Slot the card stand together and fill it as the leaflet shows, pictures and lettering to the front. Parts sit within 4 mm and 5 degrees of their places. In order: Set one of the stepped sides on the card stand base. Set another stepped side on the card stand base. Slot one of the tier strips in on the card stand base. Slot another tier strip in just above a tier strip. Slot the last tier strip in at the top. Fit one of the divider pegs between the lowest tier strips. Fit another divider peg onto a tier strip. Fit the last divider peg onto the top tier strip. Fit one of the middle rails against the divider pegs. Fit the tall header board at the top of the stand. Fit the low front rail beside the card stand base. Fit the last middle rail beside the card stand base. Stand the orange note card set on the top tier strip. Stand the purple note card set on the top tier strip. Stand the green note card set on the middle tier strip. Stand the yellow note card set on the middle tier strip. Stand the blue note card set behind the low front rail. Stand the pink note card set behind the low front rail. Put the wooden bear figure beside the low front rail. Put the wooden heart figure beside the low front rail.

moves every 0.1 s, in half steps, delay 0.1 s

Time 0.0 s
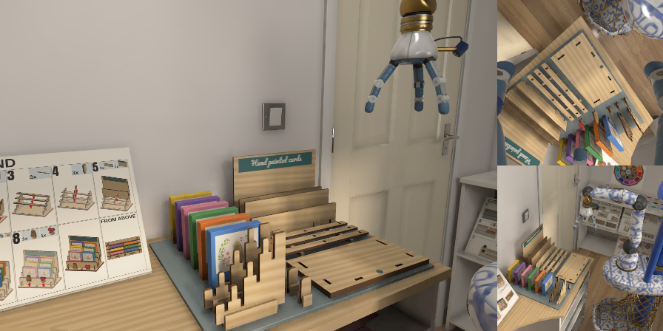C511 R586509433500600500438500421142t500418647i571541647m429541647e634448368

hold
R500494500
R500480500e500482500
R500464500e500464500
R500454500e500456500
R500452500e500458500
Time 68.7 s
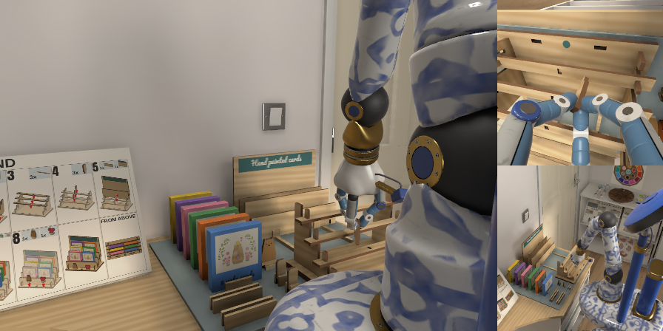C511 R555565413509593535401510498003t500488647i505505645m493505644e549438349

R530500519502464500500
R530504519502464502500
R530506519502466504500
R524514516504472502500
R515524512504480502500
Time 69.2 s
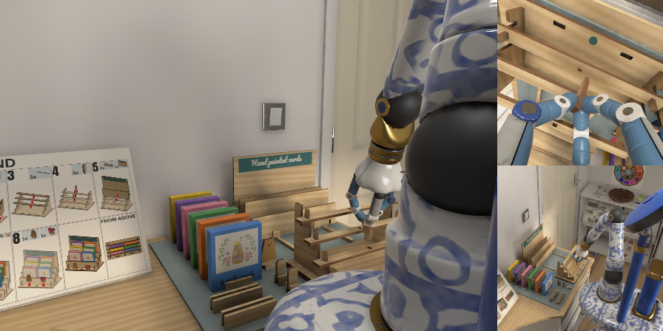C511 R562566418496593536407509465003t500489647i505505645m493506644e570441350

R507518505
R504506500500498500500
hold
hold
hold
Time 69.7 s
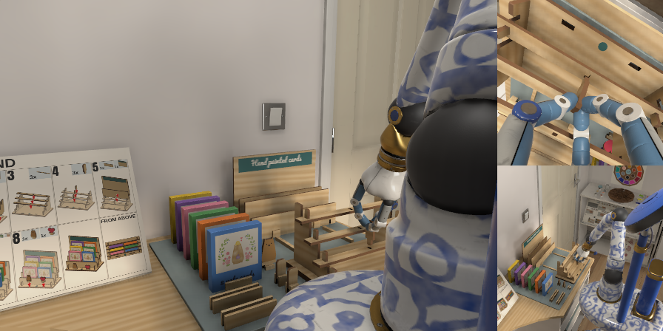C511 R564569420492592537411510456003t500489647i505505645m493506644e576443353

R502504500500498502500
R502506500502496504500
R500506500502498504500
R500506500
R500508500
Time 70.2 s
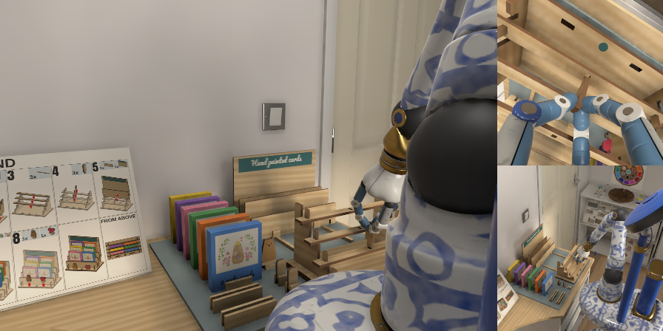C511 R565570420490592538411508455003t500489647i505505645m493506644e579445353

R500508500
R500506500
R500508500
R500510500
R500510500
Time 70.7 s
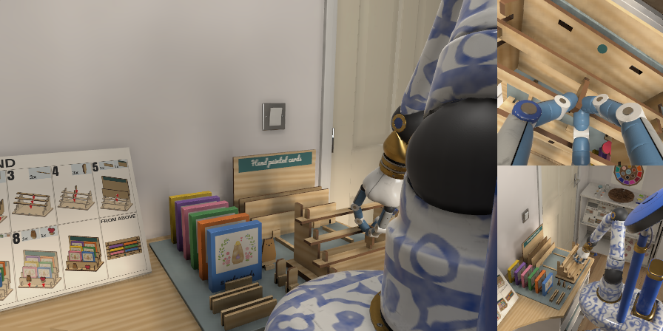C511 R565573420489592538411508455003t500489647i505505645m493506644e578445356

R500508500
R500506500
R502506500
R500504500
R500500500
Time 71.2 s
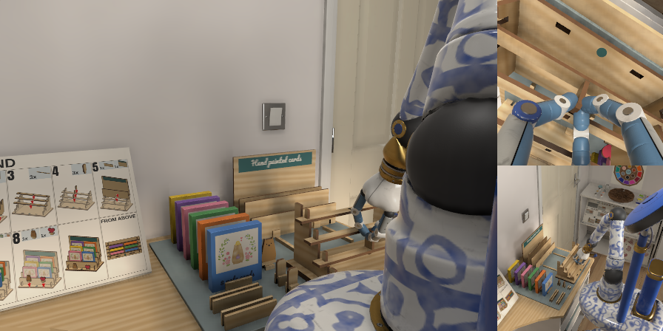C511 R565575420489592538411508455003t500489647i505505644m493506644e577446358

hold
R500500500
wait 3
R500498500t500510495i493493495m507495495
Rt500504498i497497498m503498498
R500498498t500499500i501500500m499500500
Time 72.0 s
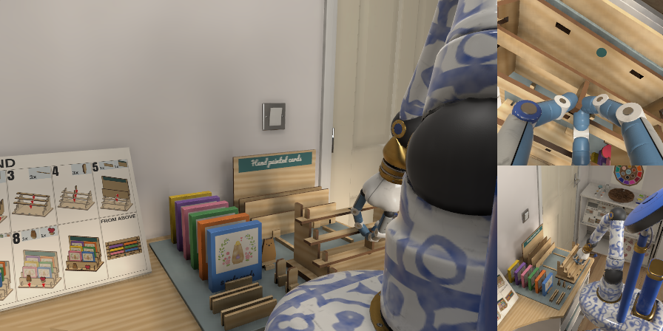C511 R565575420489592538411508455003t500488647i505506644m493506644e577446358

R500498498t500499500i501501500m499500500
R502496498t500499500i501501500m498501500
R502496496t500498500i502501500m498501500
R502498496t500496499i503502500m497502500
R502496498
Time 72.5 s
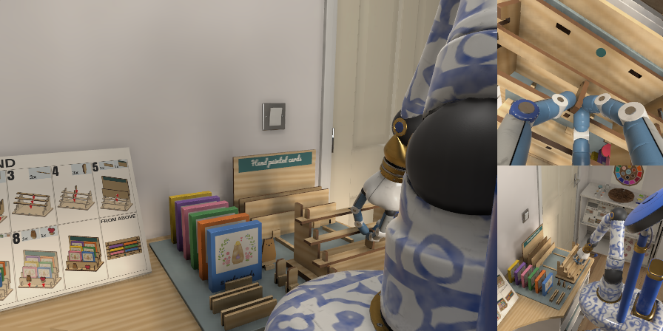C511 R565574419489592538411508455008t500486647i507507645m491507645e578446357

Ri504501501m497501501
Ri505501501m497500501
Rm497500501
Ri503500501m497500501
R500496498i502500501
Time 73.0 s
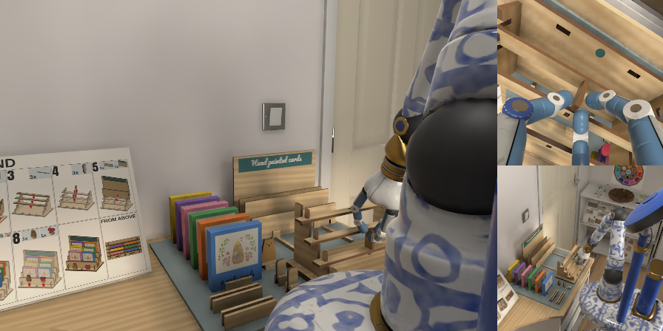C511 R565574419489592538411508455017t500482646i513509646m487508645e578445356

R499480490
R496464482500504500500
R484466482498516500500
R469478487496528500500t500497500i503502500m497502500
R459486492496534500500i504502500
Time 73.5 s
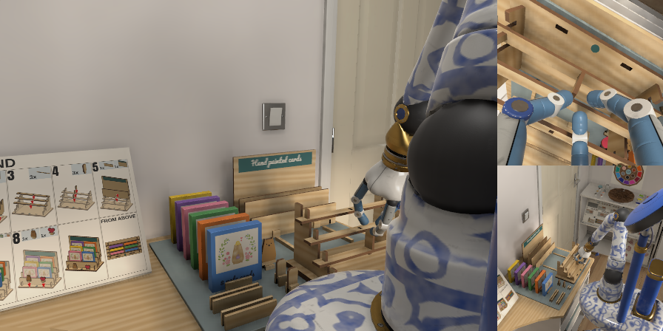C511 R564568416492592538409508460019t500482646i515509647m485508646e575442349

R457490492496536500500
R457490492496536500500
R459492492496536500500e433494493
R459492488498536498500e445496492
R456494486498536498500e455498489
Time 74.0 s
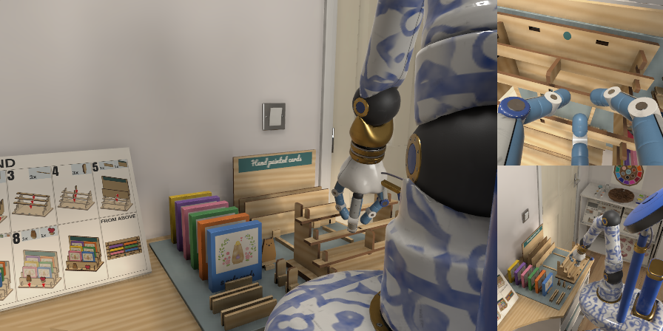C511 R554565414502593536401507490026t500479646i518511647m482510646e552438348

R456496484500536500500e463500490
R456498480500538500500
R457498476500538500500
R457500474502536502500
R457504474504536502500
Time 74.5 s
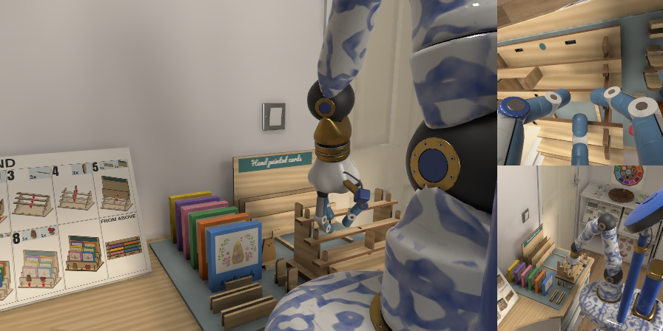C511 R542563409517593533404507528026t500479646i518511647m482510646e543437345

R459510474504536502500
R460516478502536502500
R458520482502538502500
R458526486502538502500
R459530488504536500500
